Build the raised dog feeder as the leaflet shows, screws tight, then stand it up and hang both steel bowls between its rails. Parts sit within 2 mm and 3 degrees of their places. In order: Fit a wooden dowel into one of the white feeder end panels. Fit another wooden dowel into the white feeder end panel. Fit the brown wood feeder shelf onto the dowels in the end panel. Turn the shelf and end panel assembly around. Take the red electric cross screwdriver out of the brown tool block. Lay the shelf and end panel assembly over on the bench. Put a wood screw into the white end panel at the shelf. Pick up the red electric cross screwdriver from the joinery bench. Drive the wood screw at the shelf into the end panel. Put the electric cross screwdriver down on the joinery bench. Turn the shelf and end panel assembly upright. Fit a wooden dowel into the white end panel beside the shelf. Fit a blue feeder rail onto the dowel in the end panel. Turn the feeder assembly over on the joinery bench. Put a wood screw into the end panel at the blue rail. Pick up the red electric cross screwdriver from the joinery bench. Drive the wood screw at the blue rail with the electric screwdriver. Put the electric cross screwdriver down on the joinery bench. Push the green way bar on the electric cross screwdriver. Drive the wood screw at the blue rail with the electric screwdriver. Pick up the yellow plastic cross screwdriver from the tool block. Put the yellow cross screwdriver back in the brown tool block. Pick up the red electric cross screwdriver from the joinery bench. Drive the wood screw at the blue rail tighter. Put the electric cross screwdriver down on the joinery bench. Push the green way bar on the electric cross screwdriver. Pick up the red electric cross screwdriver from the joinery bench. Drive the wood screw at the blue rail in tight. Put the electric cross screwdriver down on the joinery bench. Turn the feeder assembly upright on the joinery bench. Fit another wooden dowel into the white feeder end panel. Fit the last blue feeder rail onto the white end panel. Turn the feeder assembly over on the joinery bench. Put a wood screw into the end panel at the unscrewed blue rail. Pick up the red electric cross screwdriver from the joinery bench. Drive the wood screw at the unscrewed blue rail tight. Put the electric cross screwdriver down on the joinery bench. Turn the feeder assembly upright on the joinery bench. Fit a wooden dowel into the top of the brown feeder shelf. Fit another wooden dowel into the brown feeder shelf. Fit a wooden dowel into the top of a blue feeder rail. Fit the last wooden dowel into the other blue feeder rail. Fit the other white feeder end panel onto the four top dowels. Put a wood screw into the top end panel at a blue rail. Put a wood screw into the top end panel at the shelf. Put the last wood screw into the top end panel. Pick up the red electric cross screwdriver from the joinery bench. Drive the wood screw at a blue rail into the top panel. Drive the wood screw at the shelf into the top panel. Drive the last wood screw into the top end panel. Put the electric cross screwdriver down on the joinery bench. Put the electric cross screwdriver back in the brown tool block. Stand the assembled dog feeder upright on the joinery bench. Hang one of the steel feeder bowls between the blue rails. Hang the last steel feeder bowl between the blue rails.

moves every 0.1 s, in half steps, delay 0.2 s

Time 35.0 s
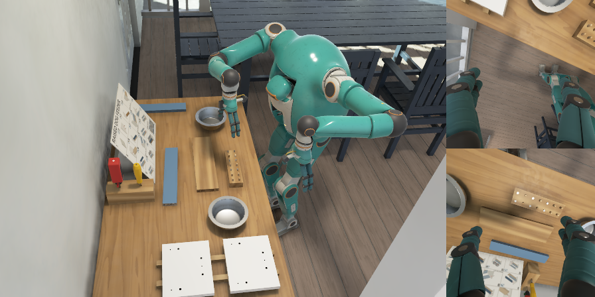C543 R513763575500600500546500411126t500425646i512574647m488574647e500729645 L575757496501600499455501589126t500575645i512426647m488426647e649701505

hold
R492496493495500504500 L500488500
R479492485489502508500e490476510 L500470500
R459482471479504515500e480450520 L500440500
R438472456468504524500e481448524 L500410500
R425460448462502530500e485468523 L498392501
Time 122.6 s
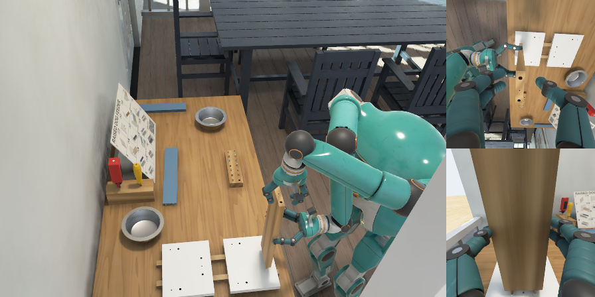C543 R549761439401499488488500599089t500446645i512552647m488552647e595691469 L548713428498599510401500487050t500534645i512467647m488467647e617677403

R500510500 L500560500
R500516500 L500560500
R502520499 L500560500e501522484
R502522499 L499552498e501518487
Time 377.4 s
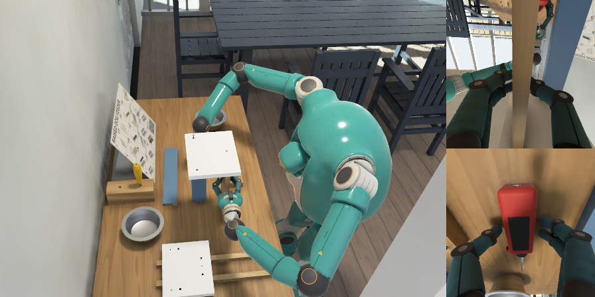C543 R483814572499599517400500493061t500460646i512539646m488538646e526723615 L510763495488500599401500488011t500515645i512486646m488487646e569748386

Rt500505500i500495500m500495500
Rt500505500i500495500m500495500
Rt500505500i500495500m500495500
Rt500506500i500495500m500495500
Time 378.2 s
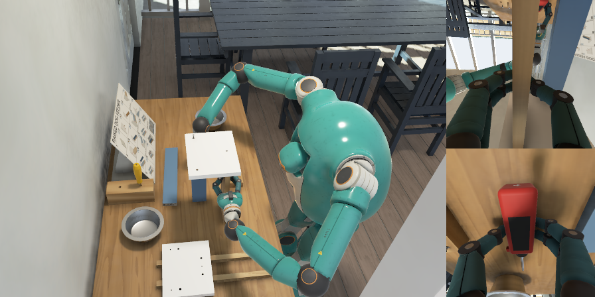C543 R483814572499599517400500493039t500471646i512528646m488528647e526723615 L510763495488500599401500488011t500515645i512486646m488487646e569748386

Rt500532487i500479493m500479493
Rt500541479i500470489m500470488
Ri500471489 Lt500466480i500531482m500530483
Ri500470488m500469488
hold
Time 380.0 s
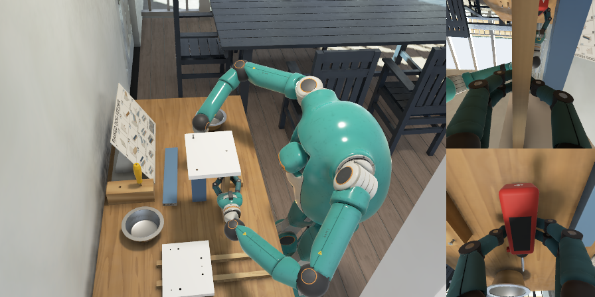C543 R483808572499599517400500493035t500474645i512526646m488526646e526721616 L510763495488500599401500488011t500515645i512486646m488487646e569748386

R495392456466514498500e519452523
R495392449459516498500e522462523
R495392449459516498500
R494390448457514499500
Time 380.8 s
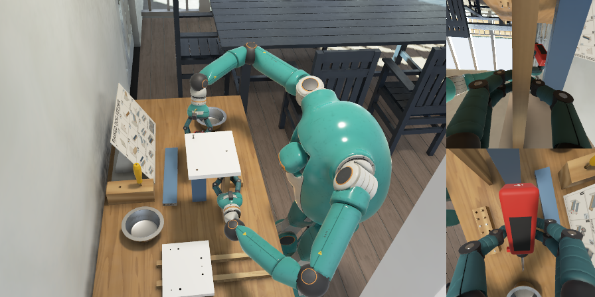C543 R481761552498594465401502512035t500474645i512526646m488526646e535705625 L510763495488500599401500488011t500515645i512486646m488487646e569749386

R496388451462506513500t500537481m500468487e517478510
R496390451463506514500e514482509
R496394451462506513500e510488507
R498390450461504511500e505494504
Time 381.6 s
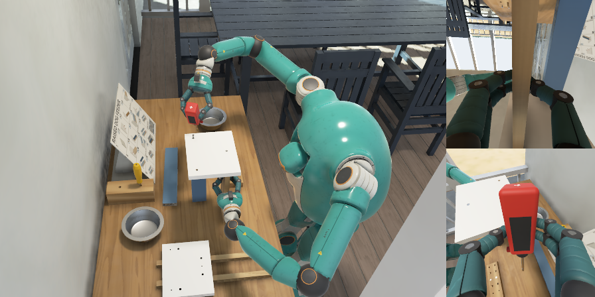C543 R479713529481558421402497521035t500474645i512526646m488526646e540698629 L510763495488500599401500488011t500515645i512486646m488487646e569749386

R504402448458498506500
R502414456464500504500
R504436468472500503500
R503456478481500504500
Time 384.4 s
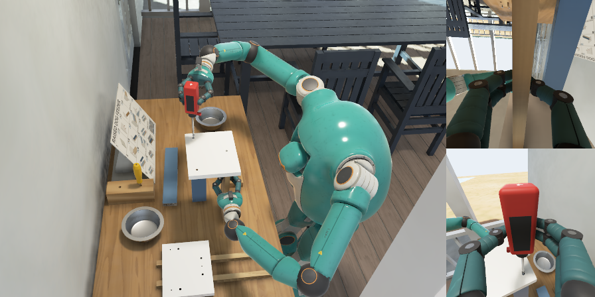C543 R479688513479518404402500521035t500474645i512526646m488526646e535703625 L510763495488500599401500488011t500515645i512486646m488487646e569748386

hold
R500514500t500537482i500468487
hold
hold
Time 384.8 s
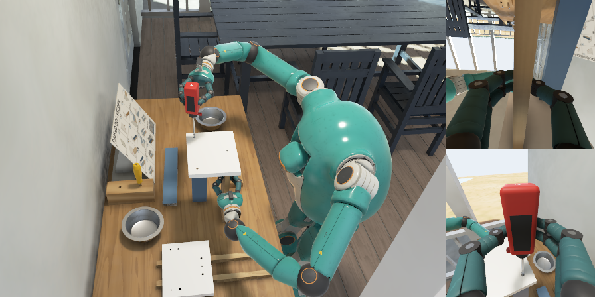C543 R479688513479518404402500521035t500474645i512527646m488526646e535704625 L510763495488500599401500488011t500515645i512486646m488487646e569748386

hold
hold
R500514500
hold
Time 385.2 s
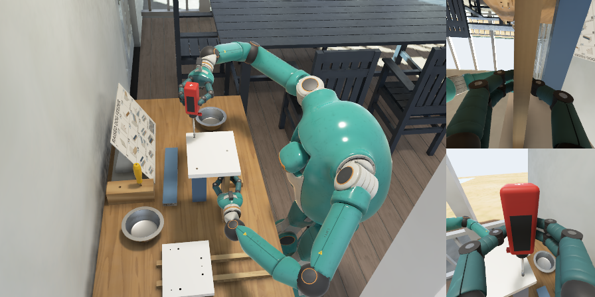C543 R479688513479518404402501521035t500474645i512527646m488526646e535704625 L510763495488500599401500488011t500515645i512486646m488487646e569748386

R499516498
R499518498
R499520498
R498522501
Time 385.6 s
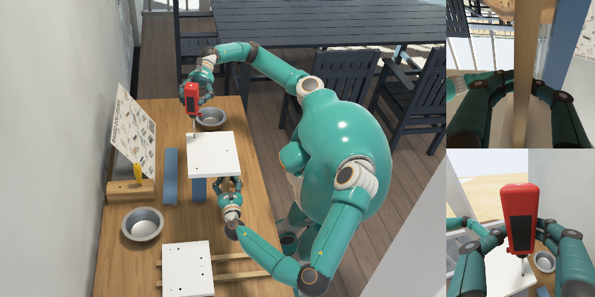C543 R479689513479518404402500521035t500474645i512527646m488526646e535704625 L510763495488500599401500488011t500515645i512486646m488487646e569748386

hold
hold
R499522498
hold
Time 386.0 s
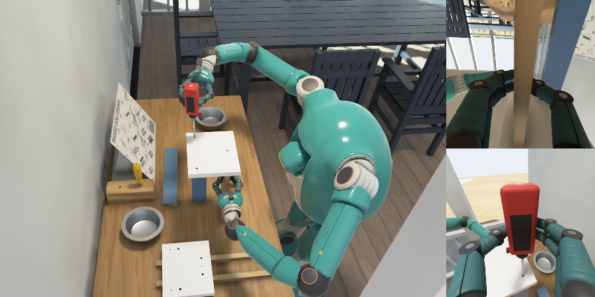C543 R479689513479517404402500521035t500474645i512527646m488526646e535705625 L510763495488500599401500488011t500515645i512487646m488487646e569748386

hold
R498522501
Rt500536483m500468486 Lt500465479i500530483
hold
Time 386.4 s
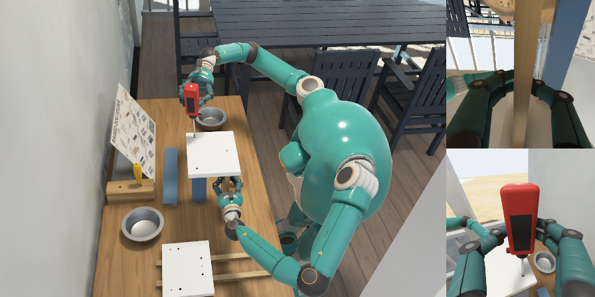C543 R479689513479517404402500521035t500474645i512527646m488526646e535705625 L510763495488500599401500488011t500515645i512487646m488487646e569748386

R500522500
hold
hold
R497522500
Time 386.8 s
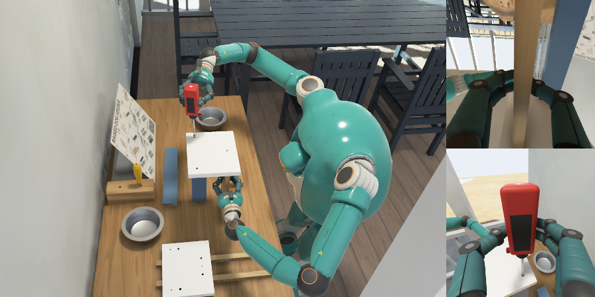C543 R480690513479517404402500521035t500474645i512527646m488526646e535705625 L510763495488500599401500488011t500515645i512486646m488487646e569748386

hold
hold
R500522500
R500522500
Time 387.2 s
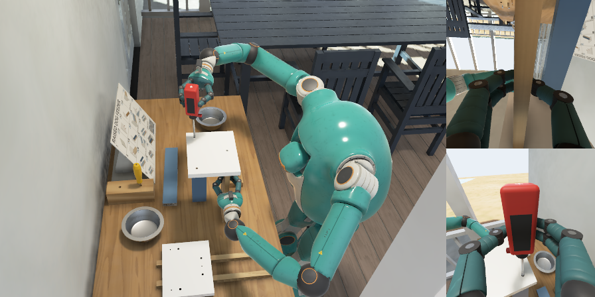C543 R479690513480517404402500521035t500474645i512527646m488526646e535705625 L510763495488500599401500488011t500515645i512486646m488487646e569748386

R498522501
hold
R497524500
hold
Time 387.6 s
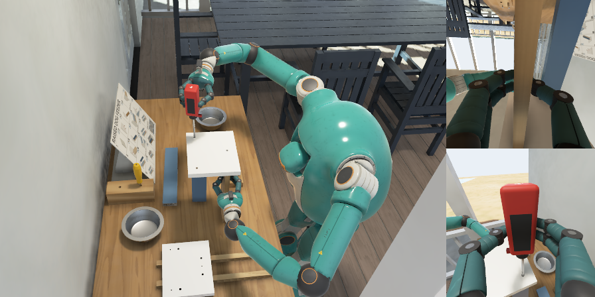C543 R480690513480517404402500521035t500474645i512527646m488526646e535705625 L510763495488500599401500488011t500515645i512486646m488487646e569748386

Rt500538480i500469488m500469488
R498524501
hold
R498524501
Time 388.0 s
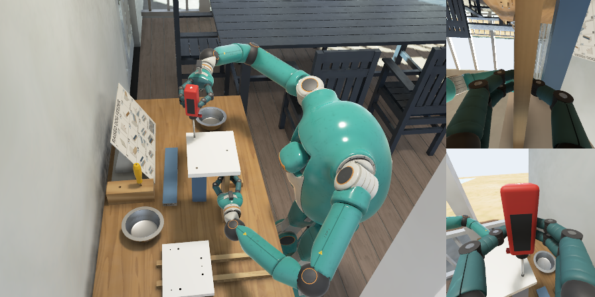C543 R479690513480517404402500521035t500474645i512527646m488526646e535706625 L510763495488500599401500488011t500515645i512486646m488487646e569748386

hold
R498524501
hold
R498524501
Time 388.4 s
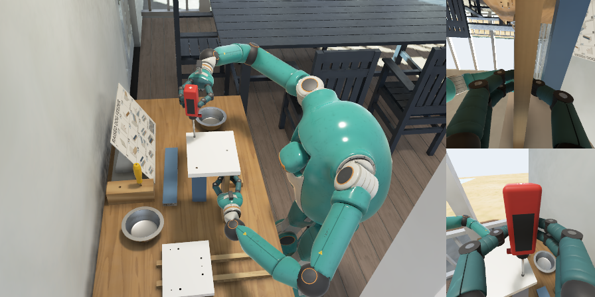C543 R479691513480517404402500521035t500476644i512528647m488528647e535706625 L510763495488500599401500488011t500515645i512487646m488487646e569748386

R497526500
Rt500535483
Lt500464478i500529484m500529484
R498526501
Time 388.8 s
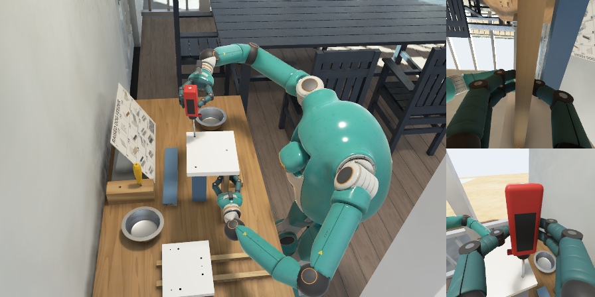C543 R480691513480517404402500520035t500477643i512529648m488529647e535706625 L510763495488500599401500488011t500515645i512487645m488487646e569748386

Li500527485
L503500500
R497526502
hold
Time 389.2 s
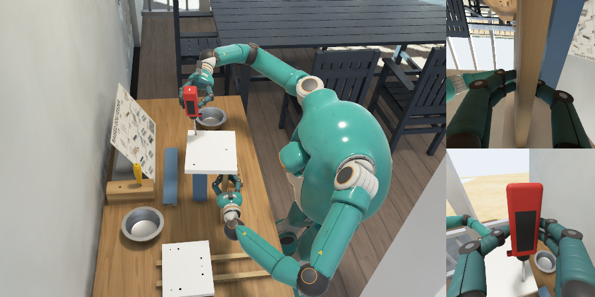C543 R480691513480518404402500520035t500477643i512530648m488529647e535706625 L510763495488500599401500488011t500516646i512488645m488487646e569748386

R498532501
hold
hold
hold
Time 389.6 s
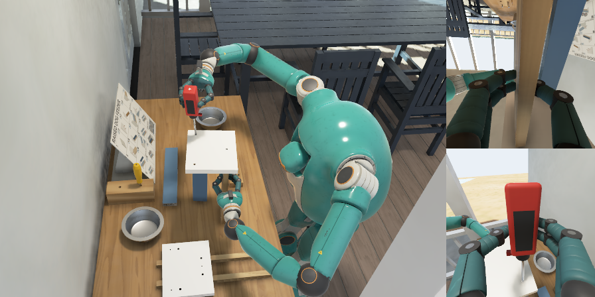C543 R480691513479517404402500521035t500476643i512529648m488528647e535706625 L510763495488500599401500488011t500516646i512488645m488487646e569748386

R498534501e502502503
hold
hold
hold
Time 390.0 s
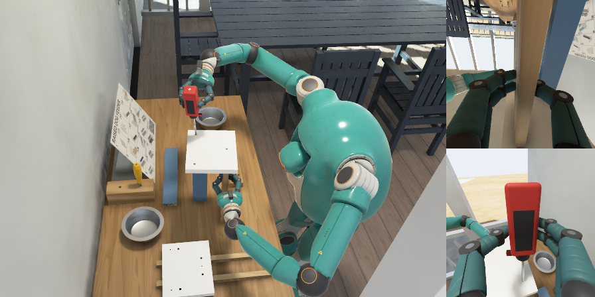C543 R480691513479517404402500522035t500476644i512529648m488528647e536705626 L510762495488500599401500488011t500516646i512488645m488487646e569748386

hold
R498534501
hold
Lt500463476i500527486m500528485
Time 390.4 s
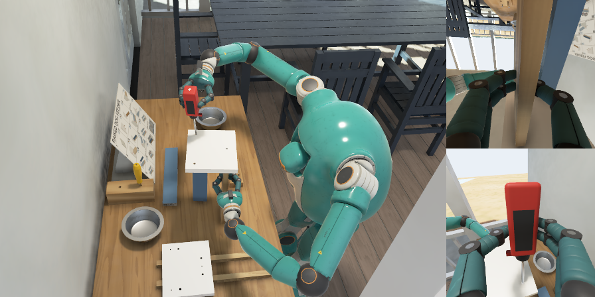C543 R480691513479517404402500522035t500476644i512529648m488528647e536705626 L510762495488500599401500488011t500516646i512488645m488487646e569748386

hold
hold
hold
hold
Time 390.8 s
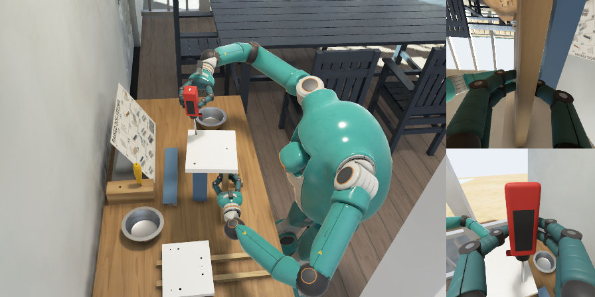C543 R480691513479517404402500522035t500476644i512529648m488528647e536705626 L510762495488500599401500488011t500516646i512488645m488487646e569748386

hold
hold
hold
hold
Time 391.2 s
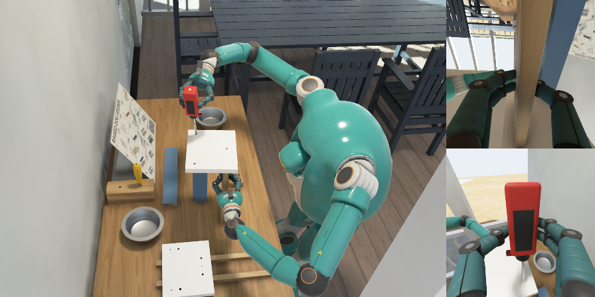C543 R480691513479517404402500522035t500476644i512529648m488528647e536705626 L510762495488500599401500488011t500516646i512488645m488487646e569748386

hold
hold
Li500526487
hold
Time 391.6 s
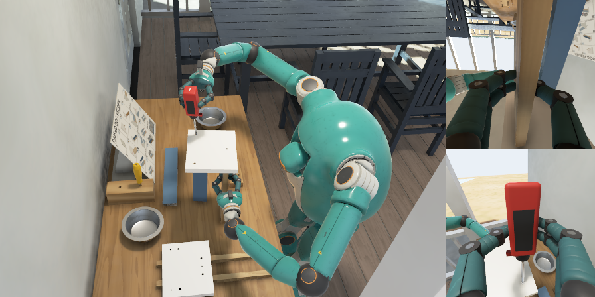C543 R480691513479517404402500522035t500476644i512529648m488528647e536705626 L510762495488500599401500488011t500516646i512487645m488487646e569748386

hold
hold
hold
hold
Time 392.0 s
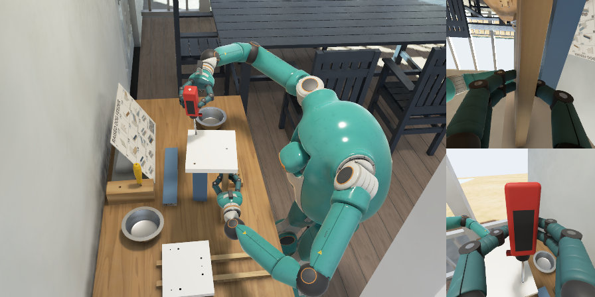C543 R480691513479517404402500522035t500476644i512529648m488528647e536705626 L510762495488500599401500488011t500516646i512487645m488487646e569748386

hold
R497528502
R497518502
R497502500
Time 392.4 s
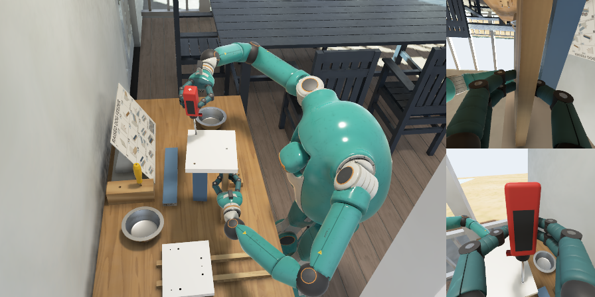C543 R480691513479517404402500522035t500476644i512529648m488528647e536705626 L510762495488500599401500488011t500516646i512487645m488487646e569748386

R497484500
R500466500 Lt500462475
R503450500
R501466502
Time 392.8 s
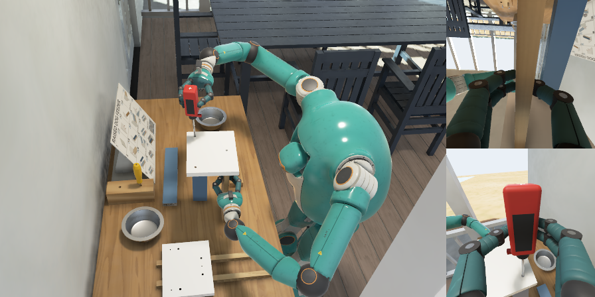C543 R479690513479519404402501521035t500476644i512528647m488528647e535703625 L510763495488500599401500488011t500515645i512486646m488487646e569748386

R500482500
R499494498
hold
hold
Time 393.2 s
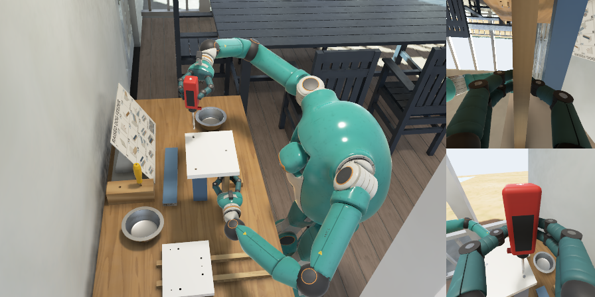C543 R480682513479519404402500521035t500476644i512528647m488528647e535700624 L510763495488500599401500488011t500515645i512486646m488487646e569748386

R498502501
hold
hold
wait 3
R500506500
